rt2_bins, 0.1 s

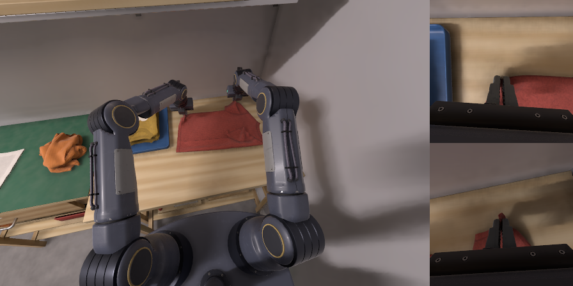R 762 -235 847, 47 -3 -88, -6 -100 0, 4. L 710 57 829, 38 -2 -93, -6 -100 0, 5. Base. Head -9 54. Camera 46 -11 1452, 57 -9 -82, -15 -99 0

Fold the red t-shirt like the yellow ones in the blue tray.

0 127 128 130 128 128 128 242 127 129 130 128 128 128 241 128 128 128 128 128
